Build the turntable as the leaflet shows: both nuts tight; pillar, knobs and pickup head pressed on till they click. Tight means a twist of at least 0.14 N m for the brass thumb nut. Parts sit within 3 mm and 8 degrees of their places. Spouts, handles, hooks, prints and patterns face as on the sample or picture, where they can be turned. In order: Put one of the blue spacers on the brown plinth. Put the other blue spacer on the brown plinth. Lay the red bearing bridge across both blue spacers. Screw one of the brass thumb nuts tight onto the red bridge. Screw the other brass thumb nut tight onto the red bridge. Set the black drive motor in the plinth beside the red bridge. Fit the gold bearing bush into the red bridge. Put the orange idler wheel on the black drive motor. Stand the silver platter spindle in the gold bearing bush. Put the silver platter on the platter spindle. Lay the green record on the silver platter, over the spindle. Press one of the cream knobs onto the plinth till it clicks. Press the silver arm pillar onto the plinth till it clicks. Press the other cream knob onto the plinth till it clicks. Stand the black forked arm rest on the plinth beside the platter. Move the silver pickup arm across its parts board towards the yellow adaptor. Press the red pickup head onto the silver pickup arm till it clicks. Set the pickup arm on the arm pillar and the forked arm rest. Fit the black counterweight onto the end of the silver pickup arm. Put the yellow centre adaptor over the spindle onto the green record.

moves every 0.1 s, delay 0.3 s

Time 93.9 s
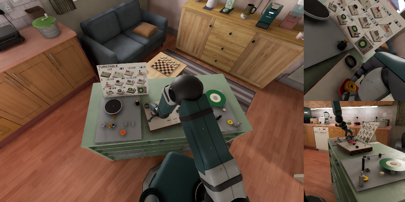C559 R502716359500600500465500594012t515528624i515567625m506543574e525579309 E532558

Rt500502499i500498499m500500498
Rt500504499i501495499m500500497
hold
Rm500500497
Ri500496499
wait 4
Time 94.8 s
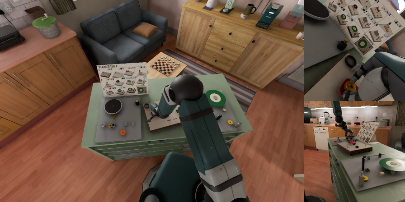C559 R502716359500600500465500594011t515529624i515566625m506543570e525579309 E532558

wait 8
Rt500501500i500499500m500500501
Rt500496500i500504500m500500503
Rt498495500i501505500
Rt493497500i507503500m500500503
Rt487502500i512498500m500501503
Rt485507500i514494500
Rt489508500i510492500
Rt497508500i504493500m500500501
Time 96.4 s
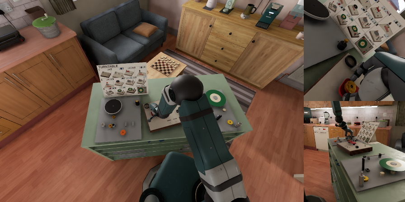C559 R502716359500600500465500594016t509525625i522569626m506543574e525579309 E532558

Rt502507499i498493499m500500501
Rt505507500i496494499
Rt505503500m500500501
Rt505502500i497498499
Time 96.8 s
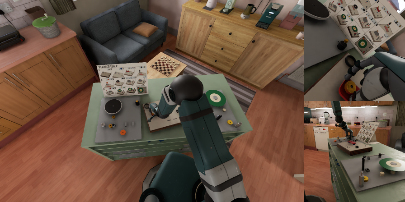C559 R502716359500600500465500594003t500534625i530560625m506544575e525579309 E532558

Rt505501499i496499499m500500501
Rt507501499i495500499
Rt508500499i494500499
Rt510501499i494499499
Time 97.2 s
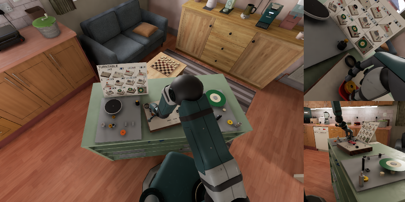C559 R502716359500600500465500594003t502534624i527560625m506544576e525579309 E532558

Rt510502499i493498499
Rt509503499i494497499m500500501
Rt507504499i495497499
Rt504499500i497501500
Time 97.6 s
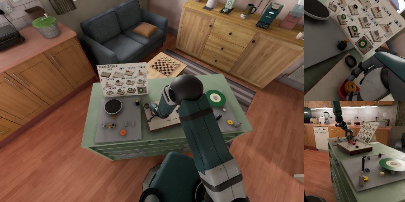C559 R502716359500600500465500594009t508530624i521564625m506544577e525579309 E532558

Rt503496500i499504500
Rt501496500i500505500
Rt496497500i504503500
Rt489501500i510500500
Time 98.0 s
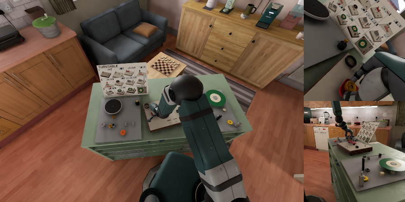C559 R502716359500600500465500594013t514528624i515567625m506544578e525579309 E532558

Rt485505500i514495500
Rt487508500i513493500
Rt494508500i507493500
Rt501508500i500493500
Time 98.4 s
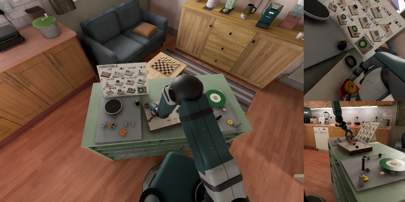C559 R502716359500600500465500594015t505526625i525568626m506544578e525579309 E532558

Rt505507500i496493499
Rt505504500
Rt505503500i497498499
Rt505501499i497499499
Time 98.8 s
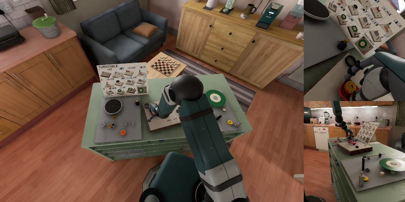C559 R502716359500600500465500594002t500535625i530559625m506544578e525579309 E532558

Rt506501499i495500499
Rt507500499i494500499
Rt509500499i494500499
Rt509501499i493499499
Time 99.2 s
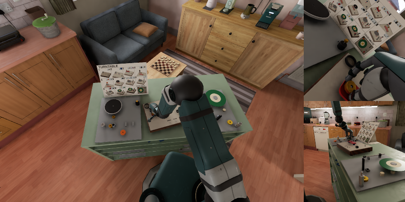C559 R502716359500600500465500594003t503534624i527560625m506544578e525579309 E532558

Rt509502499i494498499
Rt508503499i495498499
Rt505499500i497501500
Rt503497500i498504500
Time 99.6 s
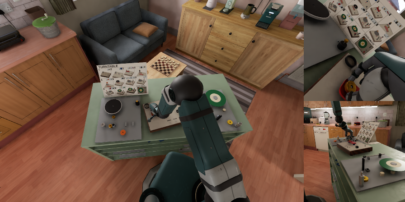C559 R502716359500600500465500594009t510530624i518564625m506544578e525579309 E532558

Rt502495500i499505500
Rt498496500i502504500
Rt492499500i508501500
Rt486504500i513497500
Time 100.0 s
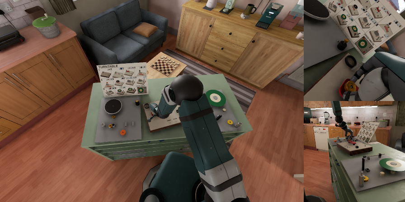C559 R502716359500600500465500594014t515527624i515568625m506544578e525579309 E532558

Rt485507500i514493500
Rt491508500i509493500
Rt498508500i502493500
Rt503507500i497493499
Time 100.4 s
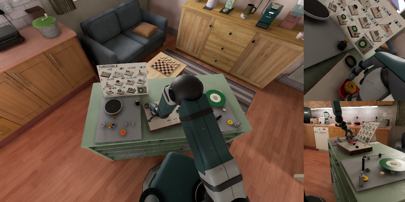C559 R502716359500600500465500594013t502528624i528567625m506544578e525579309 E532558

Rt505506500i496494499
Rt505503500i497497499
Rt505502500i497499500
Rt505500500i496500500
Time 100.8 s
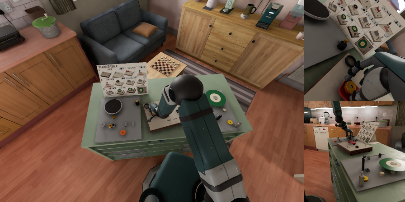C559 R502716359500600500465500594001t501536624i529559625m506544578e525579309 E532558

Rt507500500i495500500
Rt508500499i494500499
Rt509500499i493500499
Rt510501499i494499499
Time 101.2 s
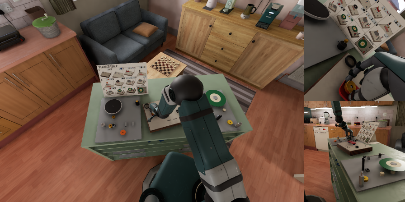C559 R502716359500600500465500594004t503533625i525561626m506544578e525579309 E532558

Rt509503499i495498499
Ri496497499
Rt504498500i498502500
Rt502495500i498505500
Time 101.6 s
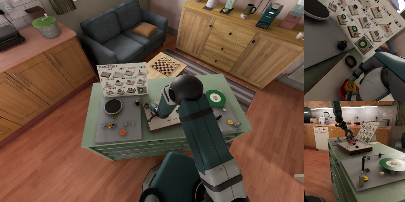C559 R502716359500600500465500594010t512529624i518565626m506544578e525579309 E532558

Rt500495500i500505500
Rt494497500i505503500
Rt489502500i512499500
Rt485506500i514494500
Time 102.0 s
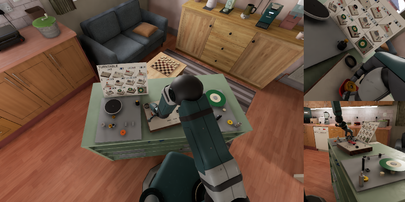C559 R502716359500600500465500594016t515526624i515569625m506544578e525579309 E532558

Rt488508500i511492500
Rt495508500i505493500
Rt501508499i499493499
Rt505507500i496494499
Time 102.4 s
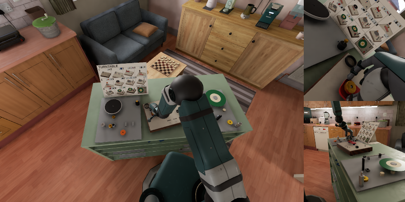C559 R502716359500600500465500594010t500529625i530565626m506544578e525579309 E532558

Rt505504500
Rt505502500i497498499
Rt505501499i497499499
Rt507500499i496500499
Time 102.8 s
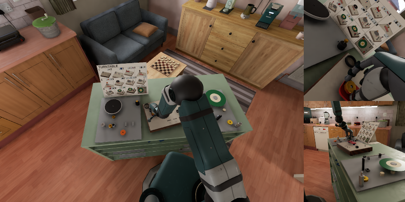C559 R502716359500600500465500594001t501536625i528559625m506544578e525579309 E532558

Rt508500499i494500499
Rt509500500i493500500
Rt509501500i493499500
Rt509502499i494498499
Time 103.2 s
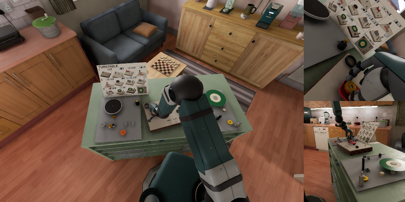C559 R502716359500600500465500594006t504533624i525562625m506544578e525579309 E532558

Rt508504499i495497499
Rt505499500i497501500
Rt503497500i499503500
Rt502496500i500505500
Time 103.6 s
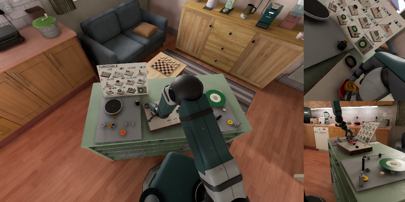C559 R502716359500600500465500594011t512529624i516565626m506544578e525579309 E532558

Rt497497500i503503500
Rt491500500i509500500
Rt485504500i513496500
Rt486507500i514493500
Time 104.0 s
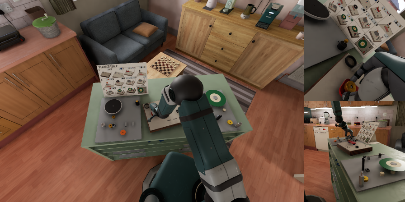C559 R502716359500600500465500594016t515526625i516570626m506544578e525579309 E532558

Rt492508500i508493500
Rt499508500i501493499
Rt504507500i496493499
Rt505506500i495494499
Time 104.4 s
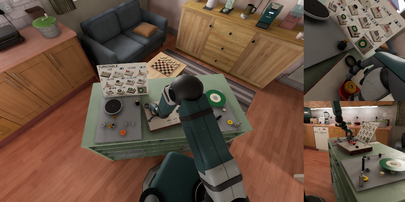C559 R502716359500600500465500594008t499531625i532564626m506544578e525579309 E532558

Rt505503499i497497499
Rt505502499i497498499
Rt506501499i496499499
Rt508500500i495500499
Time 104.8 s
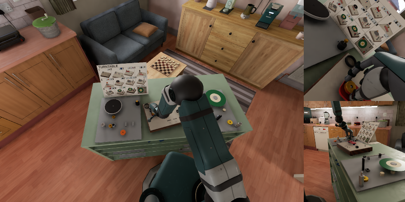C559 R502716359500600500465500594002t501535625i528559626m506544578e525579309 E532558

Rt509500500i494500499
Rt510501499i493499499
Rt510502499i493498499
Rt509503499i494497499
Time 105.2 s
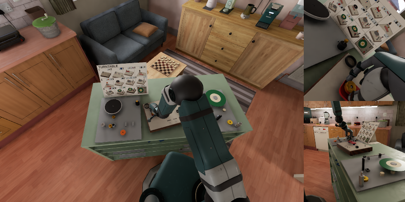C559 R502716359500600500465500594007t505531625i524563625m506544578e525579309 E532558

hold
Rt503498500i498502500
Rt502496500i499505500
Rt499496500i501505500
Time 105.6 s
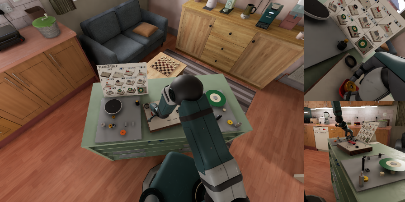C559 R502716359500600500465500594011t514529625i516565625m506544578e525579309 E532558

Rt494498500i507502500
Rt487503500i512498500
Rt485507500i514493500
Rt489508500i510492500
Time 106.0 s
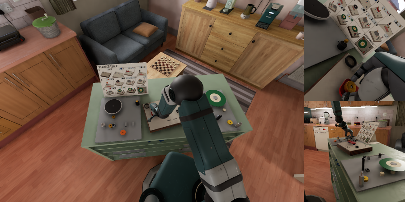C559 R502716359500600500465500594017t513525625i517570625m506544578e525579309 E532558

Rt497508499i504493499
Rt503507499i498494499
Rt505507499i496494499
Rt504503500i496496500
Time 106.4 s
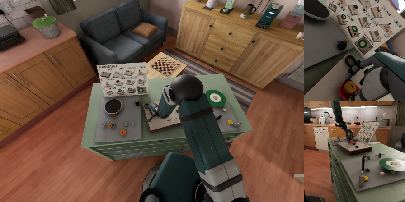C559 R502716359500600500465500594006t498532625i531562625m506544578e525579309 E532558

Rt505502500i497498500
Rt506501500i497499499
Rt507500500i496500499
Rt508500500i494500499
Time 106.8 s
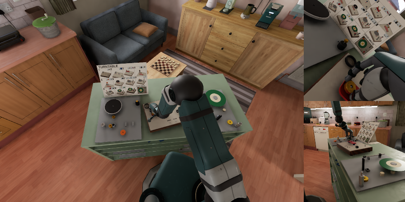C559 R502716359500600500465500594002t501535624i528559626m506544578e525579309 E532558

Rt509501499i493500499
Rt509501499i493499499
Rt509502499i494498499
Rt508503499i496497499
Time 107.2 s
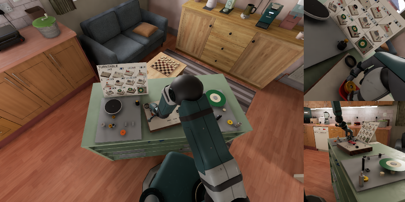C559 R502716359500600500465500594007t506532625i523563625m506544578e525579309 E532558

Rt504499500i497502500
Rt503496500i499505500
Rt501495500i500505500
Rt496497500i504503500
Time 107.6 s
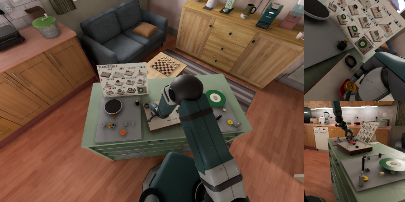C559 R502716359500600500465500594011t514529624i515565625m506544578e525579309 E532558

Rt489501500i510499500
Rt485505500i514495500
Rt487507500i513493500
Rt493508500i506493500
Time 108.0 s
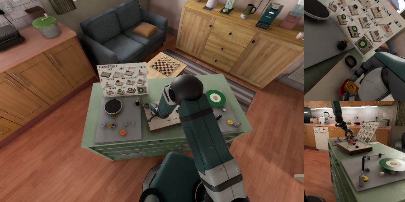C559 R502716359500600500465500594016t511525625i520569625m506544578e525579309 E532558

Rt500508500i500493500
Rt505507499i496493499
Rt506505500i496495499
Rt505502500i497498499
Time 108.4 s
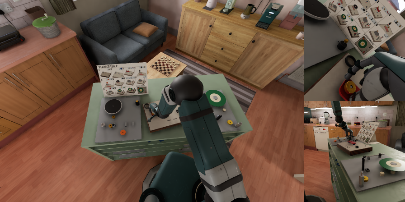C559 R502716359500600500465500594004t499533625i531561626m506544578e525579309 E532558

Rt505501500i497499499
Rt506500499i496500499
Rt508500499i495500499
Rt509500499i494500499
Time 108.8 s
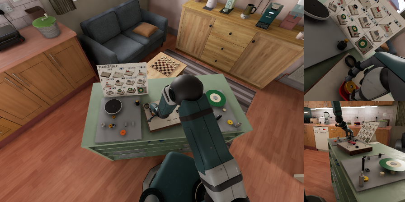C559 R502716359500600500465500594002t502535625i528559625m506544578e525579309 E532558

Rt509501499i493500499
Rt509502499i493499499
Rt508503499
Rt505499500i496501500
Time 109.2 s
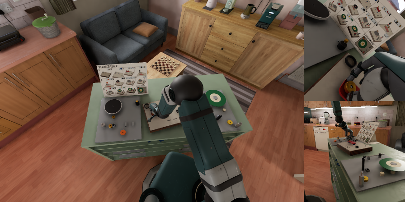C559 R502716359500600500465500594008t507531624i522563625m506544578e525579309 E532558

Rt503497500i498503500
Rt502495500i499505500
Rt498496500i502504500
Rt492499500i508501500
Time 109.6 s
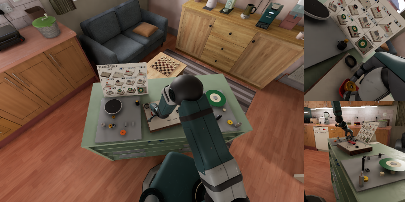C559 R502716359500600500465500594011t514529624i515566625m506544578e525579309 E532558

Rt486504500i513497500
Rt485507500i514493500
Rt491508500i509493500
Rt498508500i502493500
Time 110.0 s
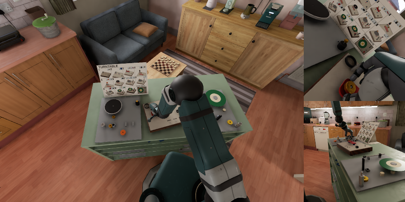C559 R502716359500600500465500594016t507526624i523569625m506544578e525579309 E532558

Rt503507500i497493500
Rt505506500i496494499
Rt505503500
Rt505502500i497499499
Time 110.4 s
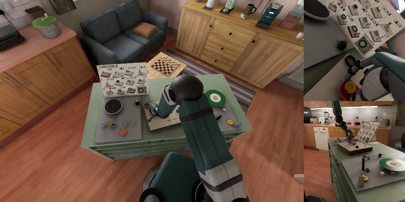C559 R502716359500600500465500594002t500535624i530560625m506544578e525579309 E532558

Rt505501499i496500499
Rt507500499i495500499
Rt508500499i494500499
Rt509500499i493499499
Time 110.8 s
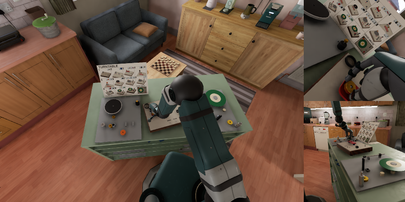C559 R502716359500600500465500594002t502535625i528560625m506544578e525579309 E532558

Rt510501499i494499499
Rt509503499i494498499
Rt507504499
Rt504498500i497502500
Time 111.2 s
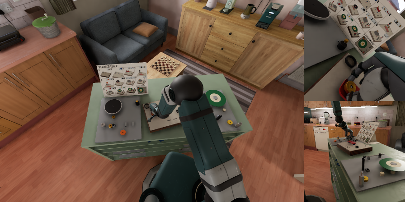C559 R502716359500600500465500594010t509530624i519565625m506544578e525579309 E532558

Rt502496500i499504500
Rt500496500i500504500
Rt495497500i506503500
Rt488501500i511499500
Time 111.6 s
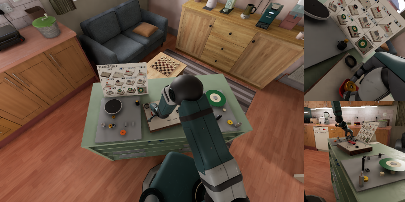C559 R502716359500600500465500594013t515528624i515567625m506544578e525579309 E532558

Rt485506500i514494500
Rt488508500i511492500
Rt495508500i505493500
Rt501507500i499494499
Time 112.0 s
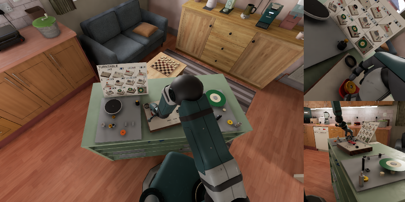C559 R502716359500600500465500594014t504527624i526568625m506544578e525579309 E532558

Rt505507500i496494499
Rt505504500
Rt505502500i497498500
Rt505501500i496499500
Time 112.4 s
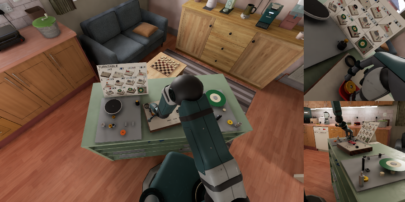C559 R502716359500600500465500594002t500535624i529560625m506544578e525579309 E532558

Rt506500499i495499499
Rt508500500i495500499
Rt509501499i494500499
Rt510501499i494499499
Rt510502499i494498499
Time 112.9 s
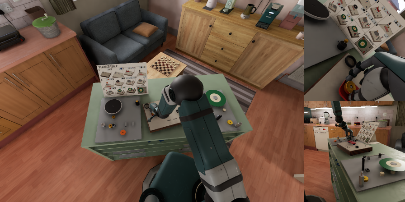C559 R502716359500600500465500594004t502533624i526561626m506544578e525579309 E532558

Ri495497499
Rt504499500i496501500
Rt503497500i498504500
Rt502495500i499505500
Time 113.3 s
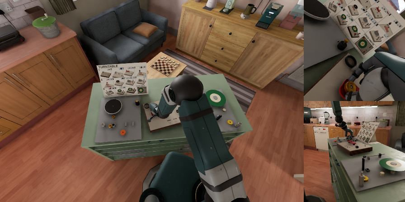C559 R502716359500600500465500594010t512529624i518565625m506544578e525579309 E532558

Rt497496500i503504500
Rt491500500i509500500
Rt486505500i514496500
Rt486508500i514493500
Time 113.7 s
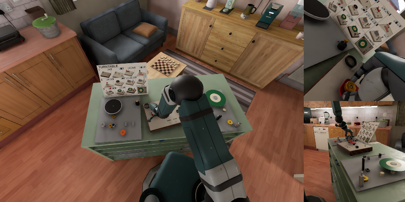C559 R502716359500600500465500594016t515526624i515569625m506544578e525579309 E532558

Rt492508500i508493500
Rt499507500i501493500
Rt504507500i496493499
Rt505506500i495494499
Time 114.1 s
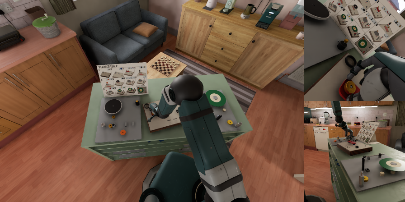C559 R502716359500600500465500594010t500530625i531565626m506544578e525579309 E532558

Rt505503500i497497499
Rt505501499i497499499
Rt506500499i496499499
Rt507500499i495500499
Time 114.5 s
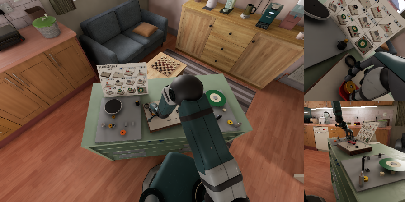C559 R502716359500600500465500594001t501536625i528559625m506544578e525579309 E532558

Rt509500500i494500499
Rt510501500i494500499
Rt510501500i493499500
Rt509502499i494498499
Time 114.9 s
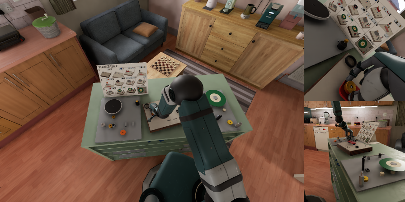C559 R502716359500600500465500594006t505532624i524562625m506544578e525579309 E532558

Rt508503499
Rt505501499i498499499
Rt503497500i499503500
Rt502495500i499505500
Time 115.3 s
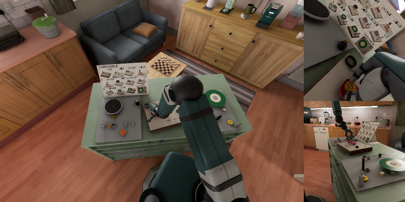C559 R502716359500600500465500594010t512530624i516565625m506544578e525579309 E532558

hold
Ri500503500
hold
hold
